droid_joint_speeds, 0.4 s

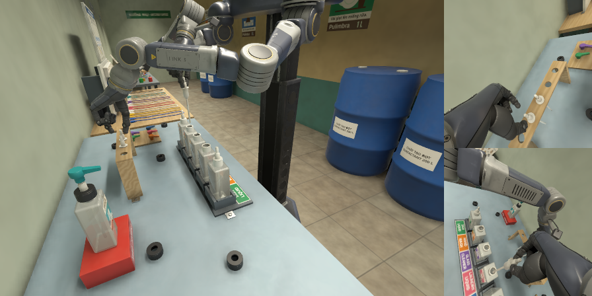R joints 17 77 -67 112 53 -98 57, 424 17 1100, 0 0 -100, 91 42 0, 2, tips 16 34 124, 16 57 126, 7 45 63, -10 43 56, -22 42 51. L joints 11 73 -66 53 68 -61 -9, 658 4 997, 0 0 -100, -72 70 0, 17, tips 15 -25 125, 15 -69 125, 7 -44 74, -10 -41 66, -21 -40 60. Torso joints 630. Base. Camera 759 663 1222, -53 -71 -46, -79 62 -5

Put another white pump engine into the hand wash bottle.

[0.02, -0.07, -0.07, -0.04, -0.09, 0.09, -0.04, 1.00, 0.000, 0.000, 0.000, 0.000, 0.000, 0.000, 0.000, 0.000, 0.000, 0.000, 0.000, 0.000, 0.000, 0.000, 0.000, -0.01, -0.13, -0.02, -0.05, -0.06, 0.12, -0.05, 0.94, 0.000, -0.017, -0.002, 0.000, 0.014, -0.002, 0.000, 0.000, -0.003, 0.000, 0.000, 0.000, 0.000, 0.000, 0.000, 0.000, 0.000, 0.000, 0.000]
